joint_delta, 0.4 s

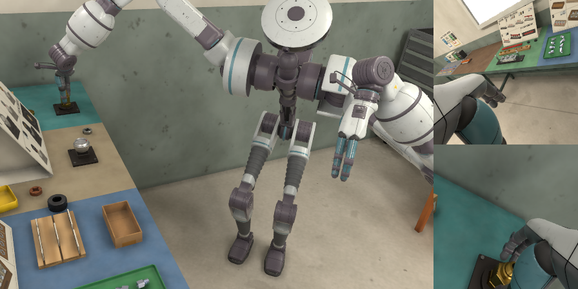R joints 20 136 -56 92 119 -53 122, 296 -927 867, 0 0 -100, -82 -57 0, 47, tips 21 24 153, 34 91 155, 9 91 155. L joints 104 52 -28 129 69 -115 53, 620 255 1080, 0 0 -100, -100 0 0, 119, tips 21 14 152, 30 -130 154, 6 -130 154. Torso joints 280. Base. Camera 1646 207 1675, -82 -25 -52, -34 94 8

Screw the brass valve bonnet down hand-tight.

R589535388614196838328504t500498500i500503500m500503500 B500500500
